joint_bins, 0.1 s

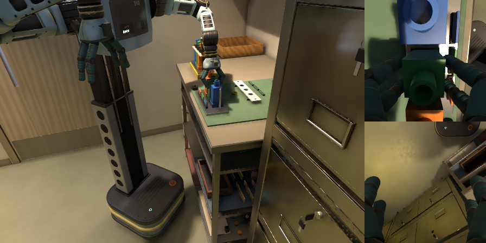R joints 97 94 -74 136 -73 106 134, 303 -329 1209, 0 0 -100, 0 100 0, 112, tips 19 -66 131, 19 66 131, -19 66 131, -19 -66 131. L joints 69 73 -98 126 -116 60 -82, 377 230 963, 14 -15 -98, -77 -63 -2, 44, tips 19 29 131, 19 -31 131, -19 -31 131, -19 29 130. Torso joints 840. Base. Camera 822 -736 1402, -47 71 -52, 85 52 -6

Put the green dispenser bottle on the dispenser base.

128 128 128 128 128 128 128 255 128 128 128 128 128 128 128 128 128 128 128 128 131 130 130 131 132 132 127 124 128 131 128 128 125 128 128 126 128 128 131 128 128 128 128 128
